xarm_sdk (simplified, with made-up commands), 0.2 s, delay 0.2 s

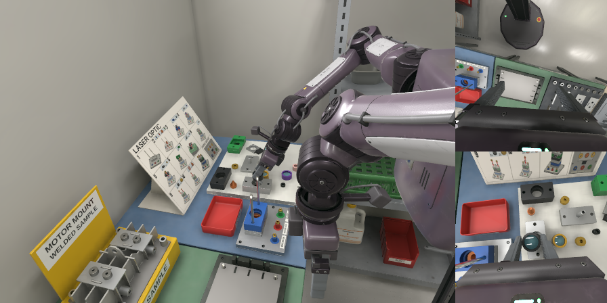R 454 -393 89, 49 -9 -87, -18 -98 0, 39. L 323 130 303, 0 0 -100, 0 100 0, 110. Base. Camera 387 491 782, 15 -82 -56, -99 -12 -9
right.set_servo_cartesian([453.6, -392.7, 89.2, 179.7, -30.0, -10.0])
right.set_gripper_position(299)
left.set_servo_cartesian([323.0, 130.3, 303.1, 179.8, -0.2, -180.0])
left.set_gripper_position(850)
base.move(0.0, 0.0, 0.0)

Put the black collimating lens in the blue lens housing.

right.set_servo_cartesian([408.9, -303.5, 94.4, 179.9, -29.9, -10.0])
right.set_gripper_position(225)
left.set_servo_cartesian([323.0, 130.2, 303.1, 179.9, -0.1, -180.0])
base.move(-0.1, -0.1, 0.0)
